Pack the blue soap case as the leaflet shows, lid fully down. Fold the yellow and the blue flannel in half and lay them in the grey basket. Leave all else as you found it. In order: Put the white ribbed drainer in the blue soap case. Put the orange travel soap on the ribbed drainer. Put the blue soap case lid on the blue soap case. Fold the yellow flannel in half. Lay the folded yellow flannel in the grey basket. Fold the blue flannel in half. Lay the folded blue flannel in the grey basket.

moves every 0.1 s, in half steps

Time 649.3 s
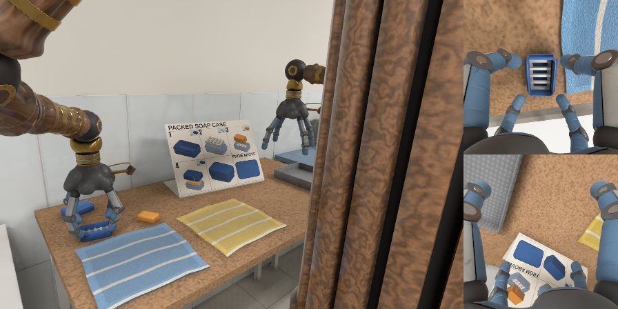C516 R560566529500600500407500463196t500390679i609500679m500609679r391500679e647502471 L406608435500600500597500474093t500556679i556500679m500443679r443500679e423502338

L504466499e485486499
L509436502500502500500
L519442512500510500500
L531466522500520500500
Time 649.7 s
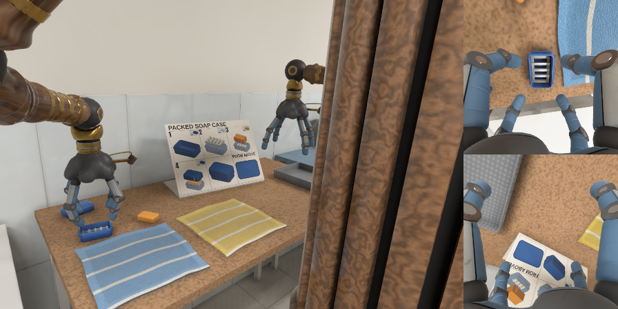C516 R560566529500600500407500463196t500390679i609500679m500609679r391500679e647502471 L407598436500600500596500471093t500557679i556500679m500443679r443500679e420498336

L539486528500528500500
L541496530500534500500
L544502533500538500500
L546502533500538500500e483490547
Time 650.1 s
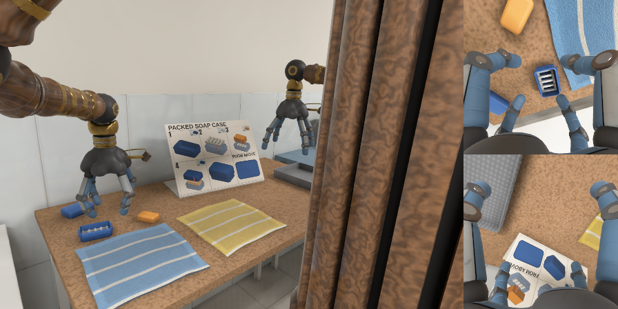C516 R560566529500600500407500463196t500390679i609500679m500609679r391500679e647502471 L416597443500600500586500448093t500557679i556500679m500443679r443500679e417497343

L548500535500536500500e486490548
L548500535500536500500e490492549
L550502534500536498500e493494551
L550502534500536498500e493494551
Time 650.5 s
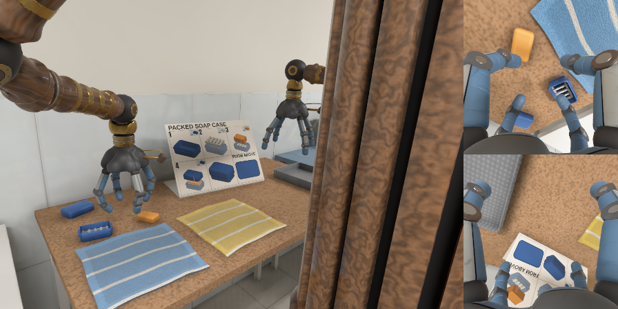C516 R560566529500600500407500463196t500390679i609500679m500609679r391500679e647502471 L426598451500600500568500427093t500557679i556500679m500443679r443500679e414495353

L548502535502536500500e495494552
L546502535502536500500
L539500528500528500500
L529498518500520500500
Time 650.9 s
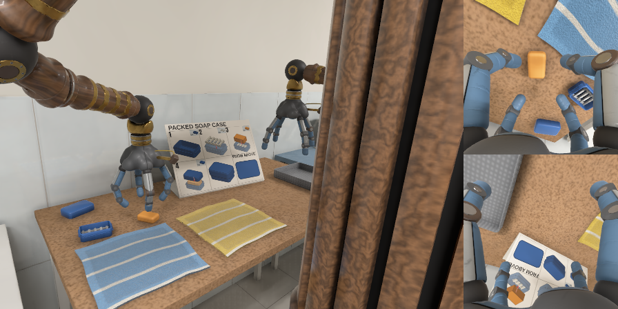C516 R560566529500600500407500463196t500390679i609500679m500609679r391500679e647502471 L436599459500600500547500412093t500557679i556500679m500443679r443500679e413494363

L516498509502512500500
hold
hold
hold
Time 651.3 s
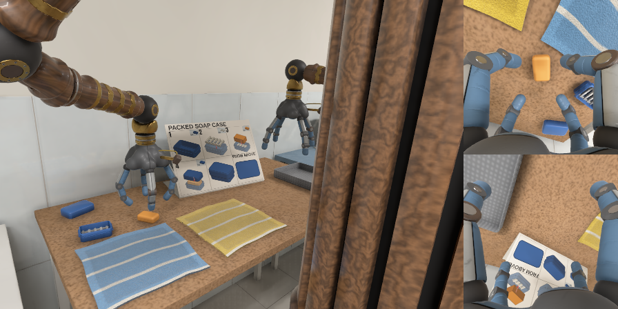C516 R560566529500600500407500463196t500390679i609500679m500609679r391500679e647502471 L438599460500600500542500409093t500557679i556500679m500443679r443500679e413493364

L500530498500492500500t500497500i497500500m500503500r503500500
L500558498500488500500t500495500i495500500m500505500r505500500
L502560498500492500500m500505500
L502546498t500495500i495500500m500505500r505500500
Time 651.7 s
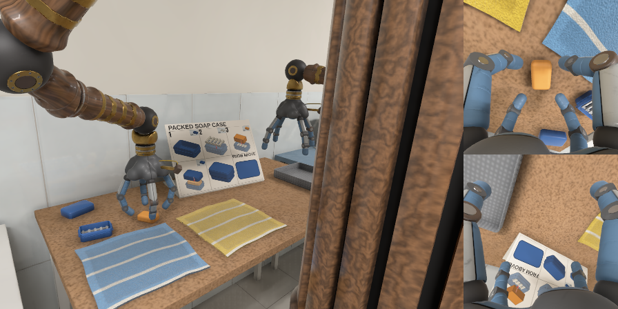C516 R560566529500600500407500463196t500390679i609500679m500609679r391500679e647502471 L438608460501600500547499412085t500552679i552500679m500447679r447500679e418498365

L500526498t500495500i495500500m500505500r505500500e507506513
L501508496500500502500t500499500i499500500m500502500r501500500
L500498498t500493498i489500497m500511497r511500497
Lt500499500i498500500m500502500r502500500
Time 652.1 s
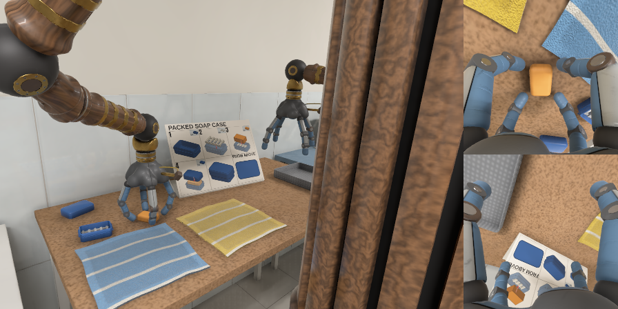C516 R560566529500600500407500463196t500390679i609500679m500609679r391500679e647502471 L437612460500600500547500412076t500548678i548500678m500452679r452500678e418499366

Lt500494499i491500498m500509498r509500498
L502498498t500502501i503500501m500497501r497500501
Lt500497501i497500501m500503501r503500501
Lt500497501m500502501
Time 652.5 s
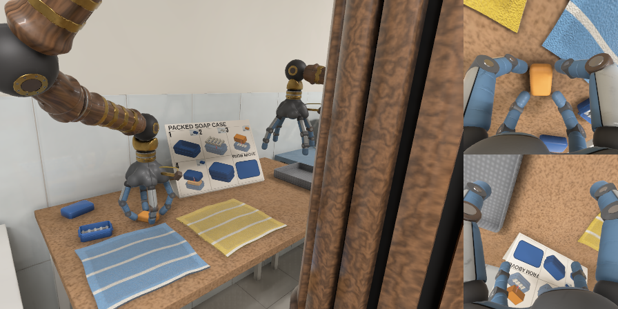C516 R560566529500600500407500463196t500390679i609500679m500609679r391500679e647502471 L437612460500600500547500412070t500546678i544500678m500456678r456500678e418499366

Li497500501
Lt500495500i495500500m500505500r504500500
Lt500495500i495500500m500505500r505500500
Lt500498500i495500500
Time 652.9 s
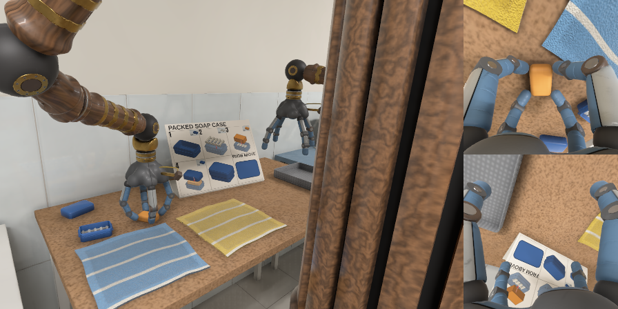C516 R560566529500600500407500463196t500390679i609500679m500609679r391500679e647502471 L437612460500600500547500412061t500540679i540500679m500460679r459501679e418499366

Lt500498499i497500499m500503499r503499499
Lt500494497i491501496m500508496r508499496
Lt500490496i486501494m499513494r513499494
Lt500490496i485501494m499514494r514499494
L502480500
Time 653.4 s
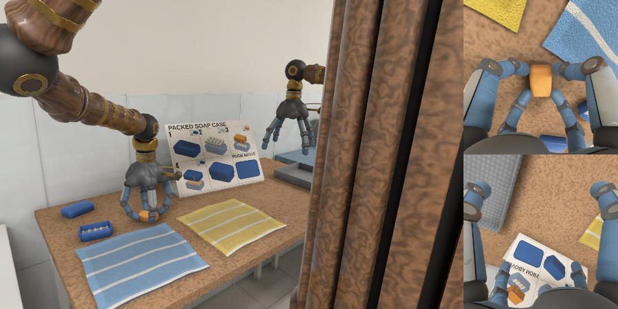C516 R560566529500600500407500463196t500390679i609500679m500609679r391500679e647502471 L437611460500600500547500412055t500538678i538498678m501463677r462502677e418499366

L502450498i487503495m498512496r512498496
L494432493500498500500
L480432482500494500500i487504495r511497496
L470448474500486500500e480478472
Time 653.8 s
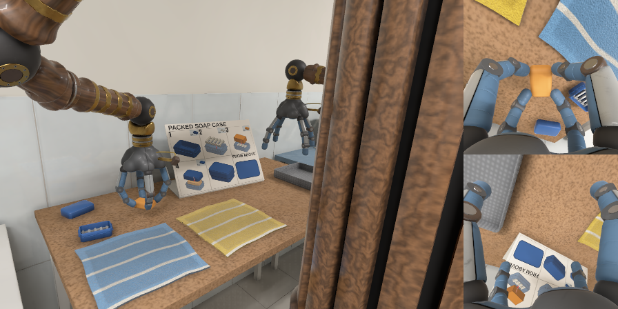C516 R560566529500600500407500463196t500390679i609500679m500609679r391500679e647502471 L435598458500600500551500414055t500538678i537498678m501463678r462502678e414495361

L463476469500474500500
L456494467500466498500
L448500460500464498500i487505495m497511496r511496496
L443498455500462500500
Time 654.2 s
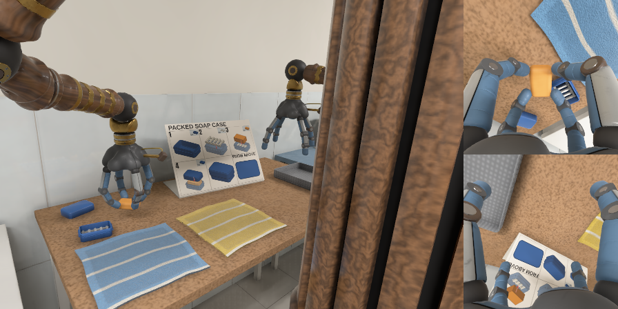C516 R560566529500600500407500463196t500390679i609500679m500609679r391500679e647502471 L424597450501600500570500429055t500538678i537498678m501463678r462502678e414495351

L442498451498462502500e505502456
L443498453498464500500i487506495m496511496e504500460
L443498453500464500500e508502461
L443498453500464502500e510504463
